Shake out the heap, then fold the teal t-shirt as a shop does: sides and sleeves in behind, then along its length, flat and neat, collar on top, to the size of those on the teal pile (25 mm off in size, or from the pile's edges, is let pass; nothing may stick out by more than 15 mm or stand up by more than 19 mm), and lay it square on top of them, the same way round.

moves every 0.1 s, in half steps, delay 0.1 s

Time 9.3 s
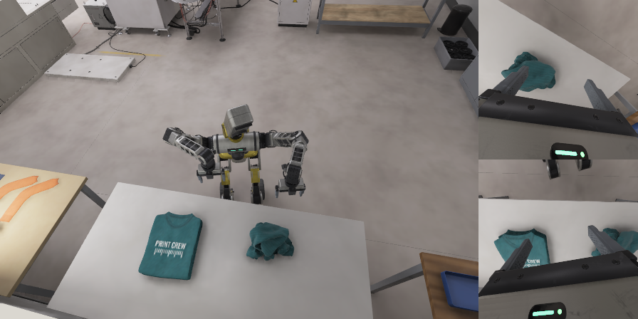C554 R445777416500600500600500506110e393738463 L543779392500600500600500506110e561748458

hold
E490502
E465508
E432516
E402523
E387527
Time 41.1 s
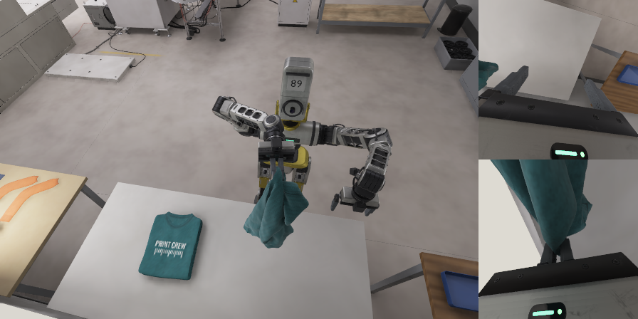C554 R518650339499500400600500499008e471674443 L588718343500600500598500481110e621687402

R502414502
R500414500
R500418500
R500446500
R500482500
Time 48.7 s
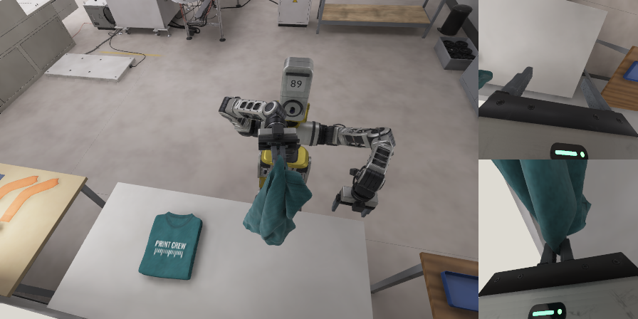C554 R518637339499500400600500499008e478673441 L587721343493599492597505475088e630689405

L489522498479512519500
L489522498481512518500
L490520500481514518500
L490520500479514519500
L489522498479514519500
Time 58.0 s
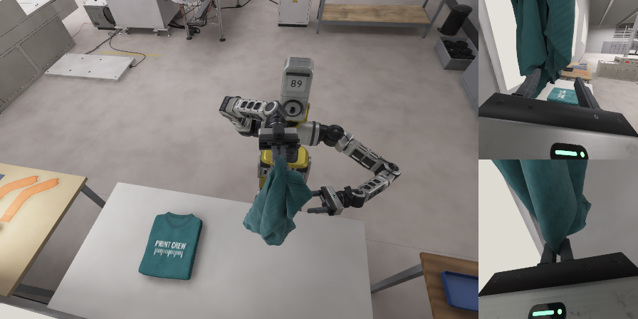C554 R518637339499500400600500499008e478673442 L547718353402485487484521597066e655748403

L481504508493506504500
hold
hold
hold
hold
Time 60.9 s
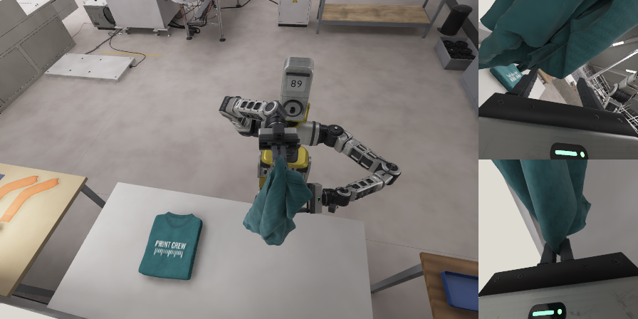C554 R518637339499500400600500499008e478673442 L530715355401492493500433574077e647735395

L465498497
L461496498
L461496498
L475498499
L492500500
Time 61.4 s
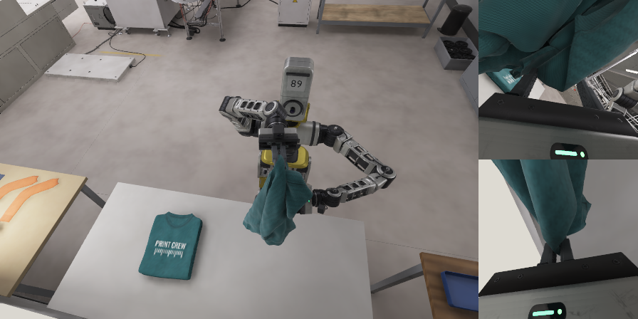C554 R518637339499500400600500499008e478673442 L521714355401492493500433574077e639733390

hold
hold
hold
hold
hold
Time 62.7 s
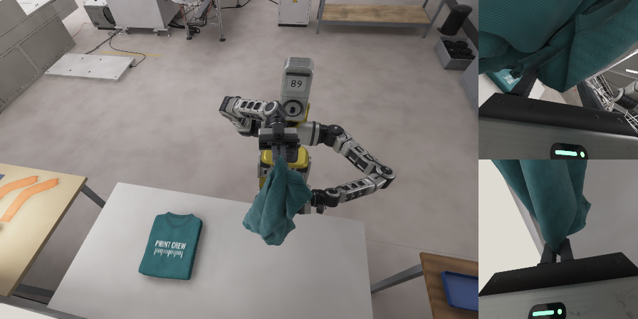C554 R518637339499500400600500499008e478673442 L520714355401492493500433574072e639733389

hold
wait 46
L500500500500500500490
L500500500500500500490
L500500500500500500490
hold
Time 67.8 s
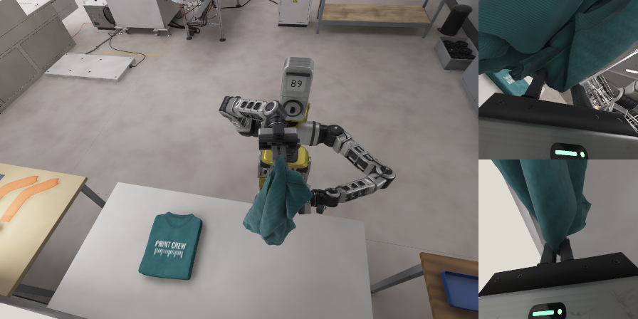C554 R518637339499500400600500499008e478673442 L520714355401492493500433574039e639733389

hold
hold
L500500500500500500490
L500500500500500500490
L500500502500500500490
hold
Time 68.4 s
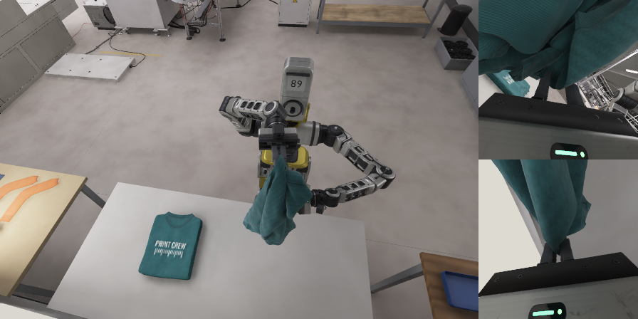C554 R518637339499500400600500499008e478673442 L520714355401492493500433574028e639733389

hold
hold
L500500500500500500491
L500500500500500500491
L500500500500500500495
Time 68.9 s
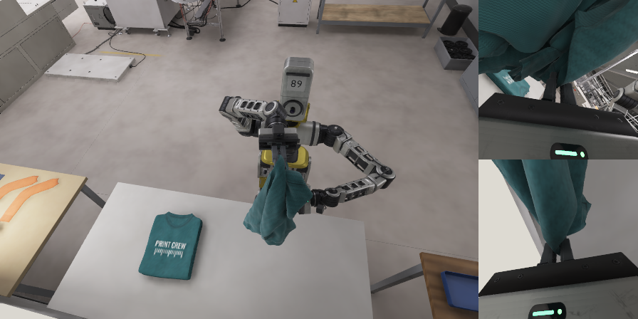C554 R518637339499500400600500499008e478673442 L520714355401492493500433574009e639733389

hold
hold
hold
hold
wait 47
R488502502500496500500 L527488492494496499500e519484512
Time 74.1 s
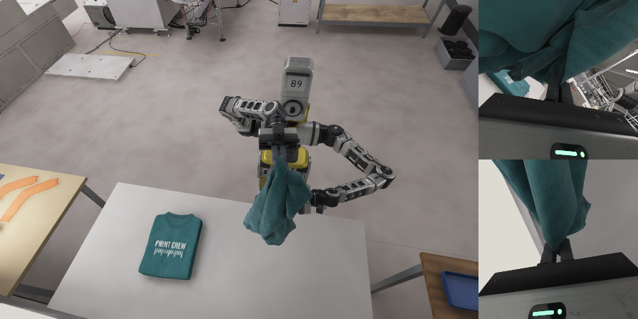C554 R518637339499500400600500499008e478673442 L520714355401492493500433574003e639733389

R477506507500494500500 L554476485489492498500e538480525
R471508508500492502500 L564470483487490499500e541484528
R473510508500492502500 L562470483487492499500
R475514505500492500500 L559468482485492499500
R475516505500492500500 L556466482485490499500
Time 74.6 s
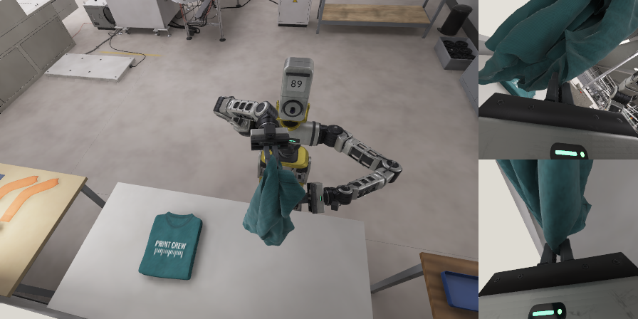C554 R512639340504500400600500504008e470675443 L533709351401492487495440580003e647730395

R475516505500490500500 L550464484487490499500
R475514505500490500500 L544462485487492499500
R477516505500492500500 L536462486487492499500
R478518504500492500500 L530460486487490499500
R481520506500492500500 L522458487487490499500
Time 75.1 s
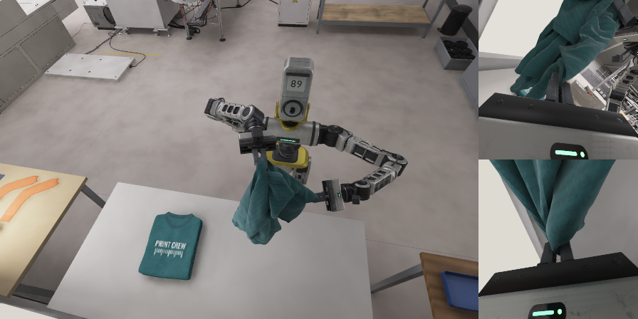C554 R506643341511500401599500511008e460678446 L546699347402492480487450586003e653727401

R481520506500492500500 L512458489485490497500
R480520504500492502500 L504456491487490497500
R480522504502492502500 L500454492487488495500
R480524504502494502500 L500454492487488495500
R480526504502494500500 L500452492487488495500
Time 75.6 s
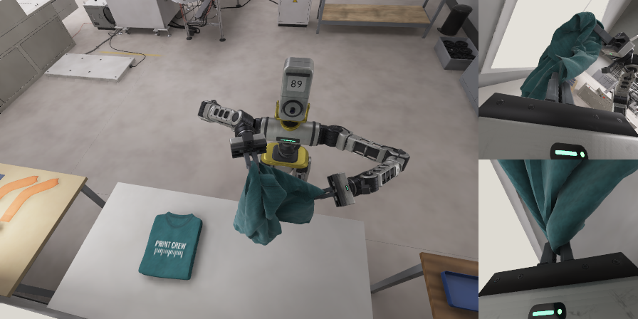C554 R500649343518501402598501518008e452683447 L549687344404492472477462590003e652720402

R482530504502494502500 L500450490487486495500
R482532504502492502500 L500448488487486495500
R483532506504492501500 L498446490487486495500
R485532505504494499500e476514513 L498444490487488495500
R487534505502494500500 L498442490487488495500
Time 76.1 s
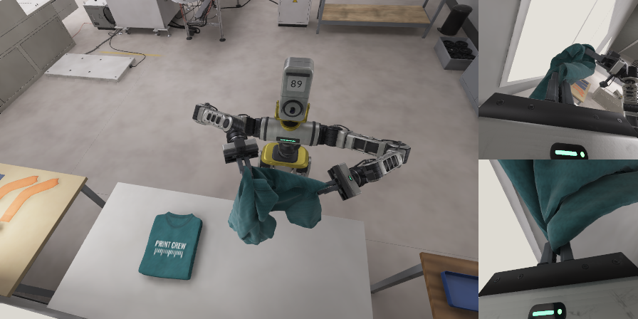C554 R495657344523504403597501523008e444688449 L549674341408493461464475590003e649709404

R485536505502494502500 L498442488487486495500
R484540503502494502500 L498438488487486495500
R484540503502492502500 L496436489487486495500e472452514
R486542503504492501500 L496436489487486495500e468452515
R487542505504494501500 L496432491487488495500
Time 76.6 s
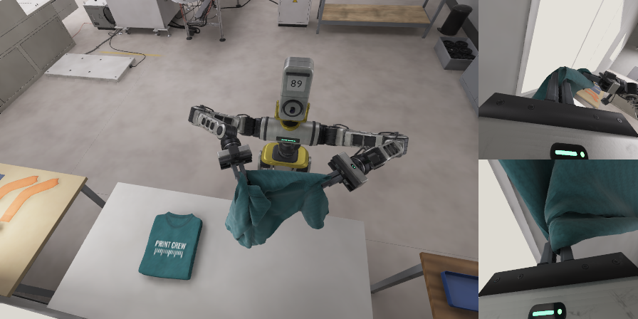C554 R491667345528506404596500528009e438693452 L548657338413493452453488587003e643697406

R489544504502494502500 L498432488487488495500
R488544502502494502500 L498432488487488497500
R490530500 L500456492491490498490
hold
L510492500
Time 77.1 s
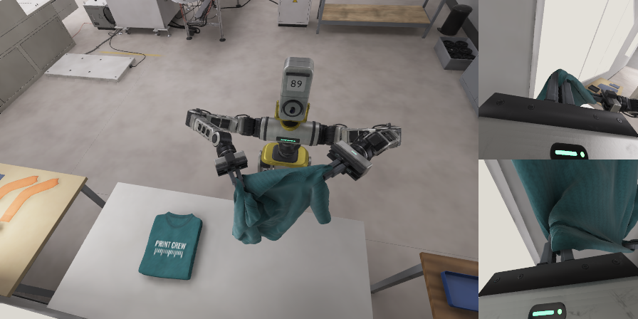C554 R489677346533508406594499533009e433699453 L545642336418493444444501583003e633688408

hold
L510494498501500504500
hold
hold
hold
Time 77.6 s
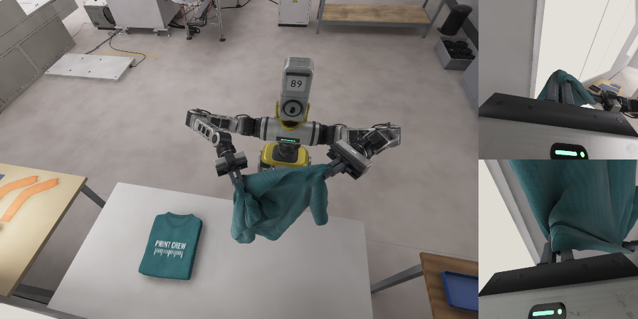C554 R489677345533508406594499533009e433699453 L545642336417492444444501583003e633688408

hold
hold
hold
hold
hold
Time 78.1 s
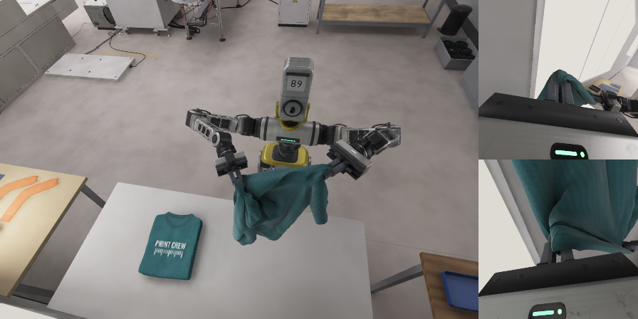C554 R489677345533508406594499533009e433699453 L545642336417492444444501583003e633688408

hold
hold
hold
hold
hold
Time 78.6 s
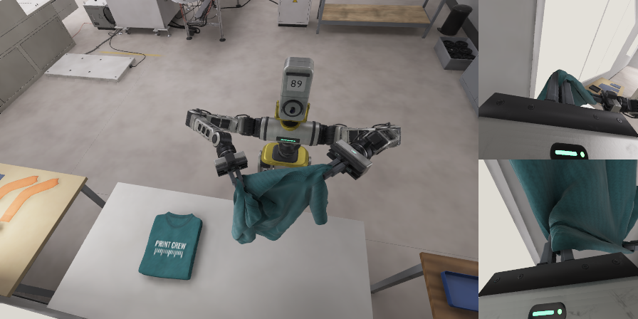C554 R489677345533508406594499533009e433699453 L545642336417492444444501583003e633688408

hold
hold
hold
hold
hold
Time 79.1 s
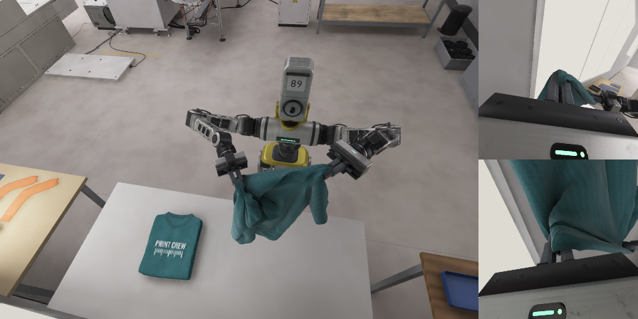C554 R489677345533508406594499533009e433699453 L545642336417492444444501583003e633688408

hold
hold
hold
R523522493505500505500 L502480500
R549538488509500506500 L494468501
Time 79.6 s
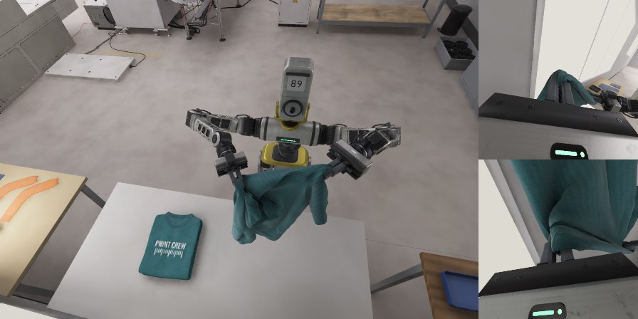C554 R489677345533508406594499533009e433699453 L545642336417492444444501583003e633688408

R558544486514500507500e528474478 L492464502
R554542487514500507500 L492464502499498506500
R547536490511500506500 L491464504
R537534492511500506500 L491466504
R527528494514500507500 L493468504
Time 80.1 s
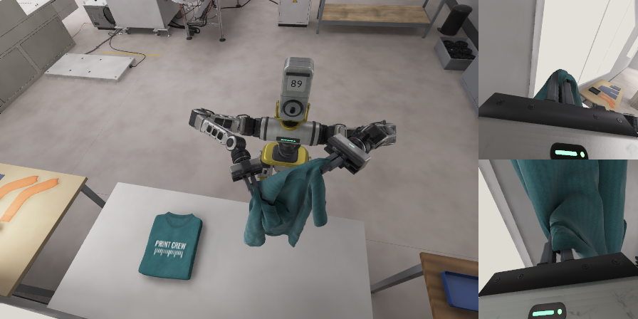C554 R503685343533518407594500533009e440694447 L542635336418492443443500582003e626684408

R517526494514502507540 L495468503
R510522498511502506540 L496466503
R504516499509500504533 L495468503
R502506502507500505500 L490476502
R502506502507500505500 L490480500
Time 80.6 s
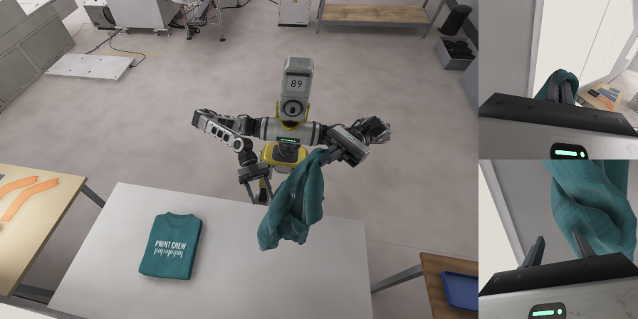C554 R508691342531529409594500533055e444691444 L539627337418490443443499582003e619682408

R503504504507500503500 L492482502
R503504504507500503511 L496486503
R499504506504498501500 L498490502
R496506509500498500500 L498492500
R489508515498498498500 L500494500
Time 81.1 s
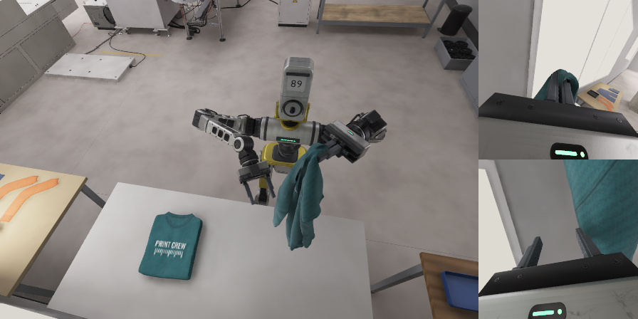C554 R508692343531535411594501533066e444691444 L538623337418490443443499582003e614680408

R484506520496496499500 L500494500
R477506525496496499500 L500494500500500502500
R472508532498496498500 L498496500
R467510538498496498500e467520539 L500496500
R463510540498496498500 L500496500
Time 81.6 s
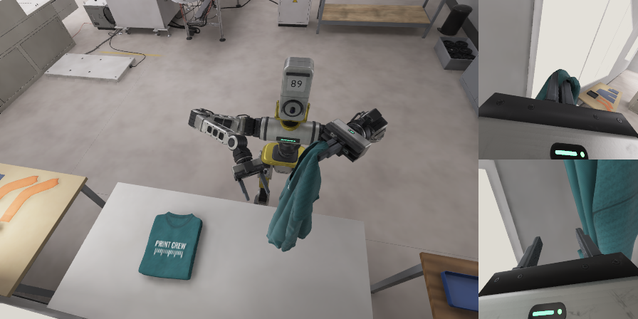C554 R503694349534532411593501536066e438695449 L538621337418490443443499582003e612680408

R461510547498498498500 L500496502
R455512550498498498500 L500496500
R452512555496496499500 L500496500
R449514558
R443514561498496498500
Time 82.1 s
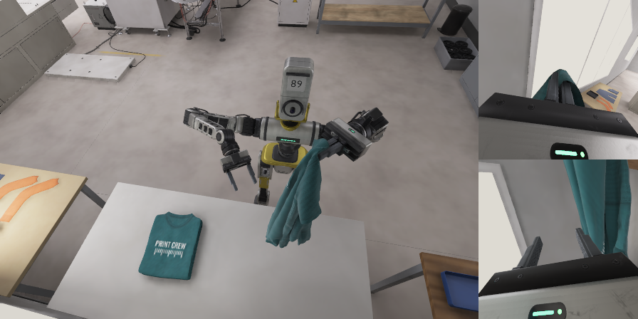C554 R491697361537528411592501539066e427705463 L538621337418490443443499582003e611680408

R447512558
R467510538500498500500 L500498500
R490504512
hold
R502500498500500500500 L502500500
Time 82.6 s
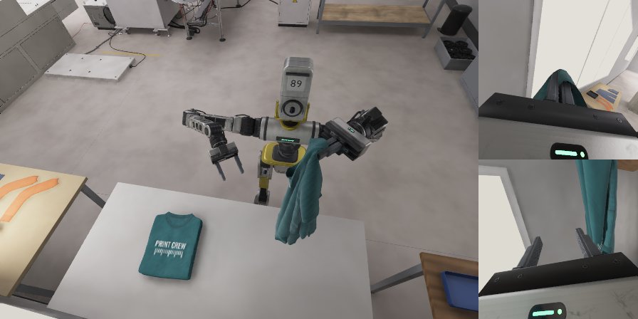C554 R481700373539527412591501541066e421718474 L538620337418490443443499582003e610679408

hold
hold
E500504
E500521
E500542
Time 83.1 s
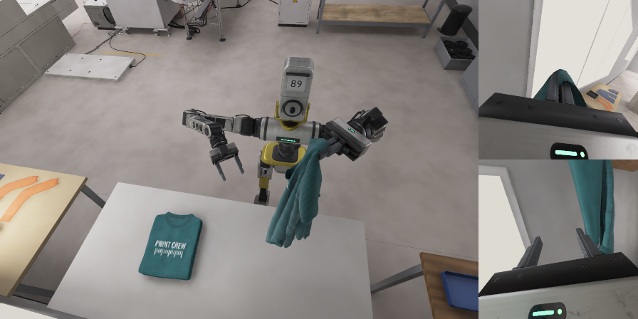C554 R481700373539527412591501541066e421717473 L538621337418490443443499582003e611679408

E500554
E500545
hold
hold
hold
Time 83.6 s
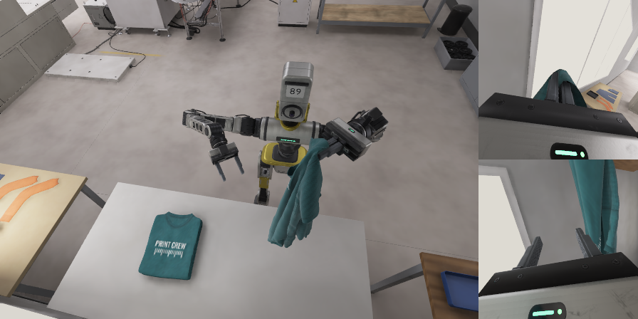C554 R481700373539527412591501541066e421717473 L538621337418490443443499582003e611679408

hold
hold
hold
hold
hold
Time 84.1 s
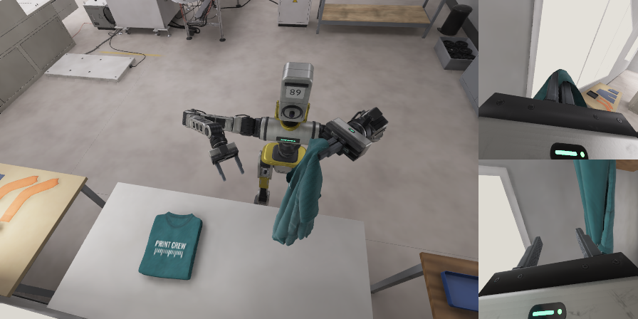C554 R481700373539527412591501541066e421717473 L538621337418490443443499582003e611679408

hold
hold
hold
hold
hold
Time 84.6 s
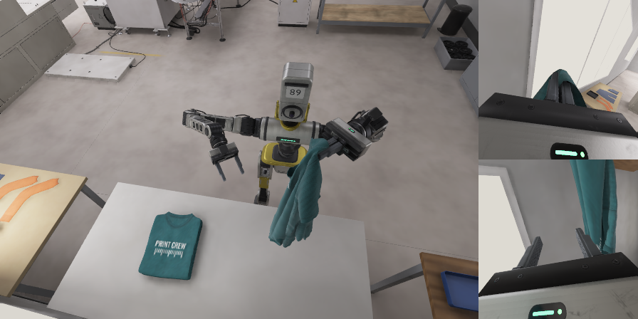C554 R481700373539527412591501541066e421717473 L538621337418490443443499582003e611679408

hold
hold
hold
hold
hold
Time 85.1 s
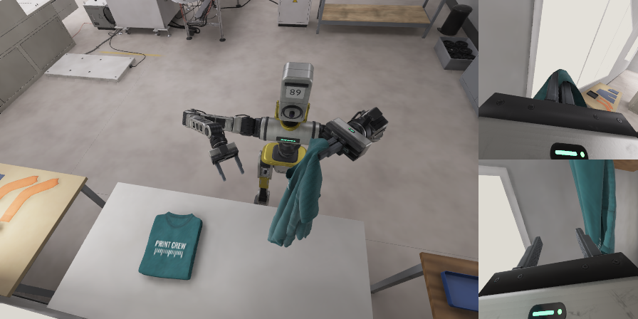C554 R481700373539527412591501541066e421717473 L538621337418490443443499582003e611679408

hold
hold
hold
hold
hold
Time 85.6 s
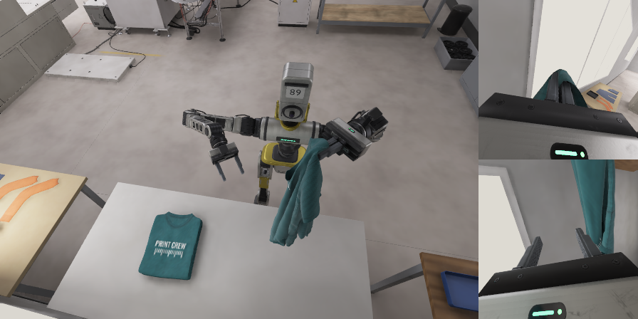C554 R481700373539527412591501541066e421717473 L538621337418490443443499582003e611679408

hold
hold
hold
hold
hold
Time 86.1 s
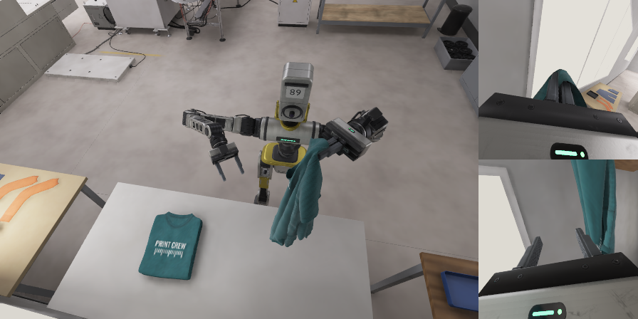C554 R481700373539527412591501541066e421717473 L538621337418490443443499582003e611679408

hold
hold
hold
hold
hold
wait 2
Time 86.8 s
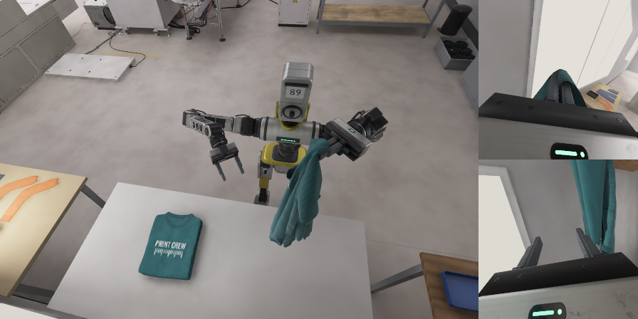C554 R481700373539527412591501541066e421717473 L538621337418490443443499582003e611679408

hold
hold
hold
hold
hold
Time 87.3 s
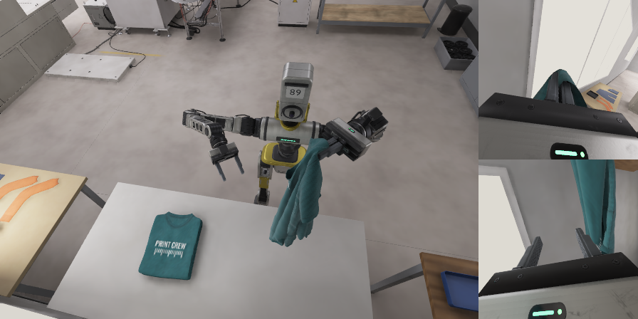C554 R481700373539527412591501541066e421717473 L538621337418490443443499582003e611679408

hold
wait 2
R506500499508500488495
R512502500513500475500
R514502499516500470500
R514500499516500468500
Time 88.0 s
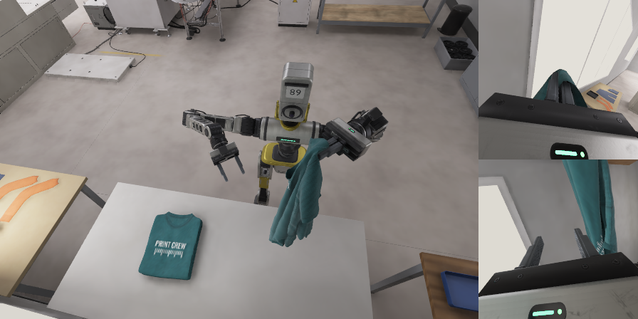C554 R482700373542528414591487540061e421717473 L538621337418490443443499582003e611679408

R516500499516500468500e504490497
R516502499516500470500
R516500499516500470500
R516502499516500470500
R516502499516500470500
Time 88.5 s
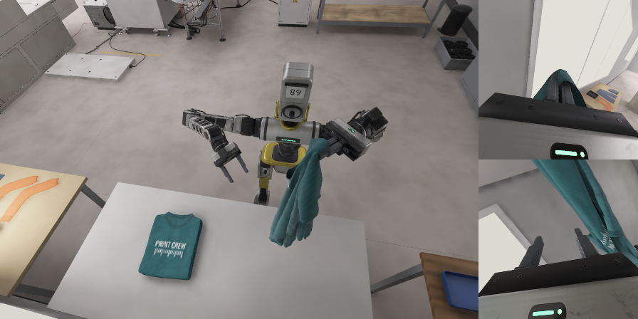C554 R487700372550528418582456536061e422715472 L538621337418490443443499582003e611679408

R514500499516500470500
R514500499516500470500
R516500499516500470500
R516500499514500470500
R516500499514500470500
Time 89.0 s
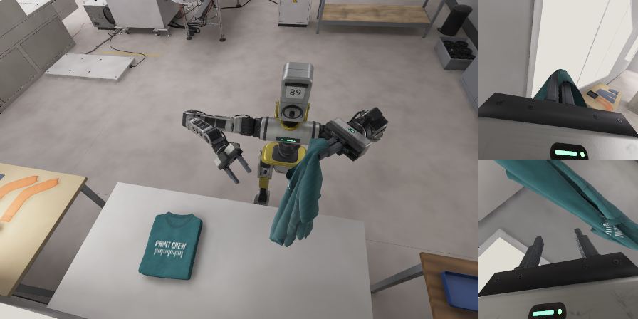C554 R491700372557525422566430526061e422715470 L538621337418490443443499582003e611679408

R516502499516500470500
R516500499516498470500
R516500499516498470500
R514500499516500470500
R514500499516500470500e502494500
